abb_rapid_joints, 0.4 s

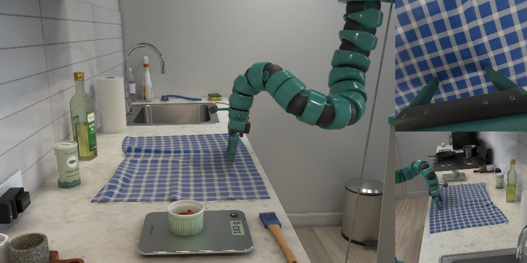R joints 43 5 -30 36 -76 -38 -46, 375 -476 929, 12 -14 -98, -75 -66 0, 110. Torso joints 781. Camera 1352 334 1327, -69 -68 -25, -70 72 -2
MoveAbsJ [43.5,5.1,-30.4,35.6,-75.9,-38.4,-45.8], vmax, fine, tool0;
g_MoveTo 110.0;
Set_torso [781.5];

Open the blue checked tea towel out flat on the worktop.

MoveAbsJ [41.2,4.9,-31.2,36.5,-79.3,-38.1,-46.8], vmax, fine, tool0;
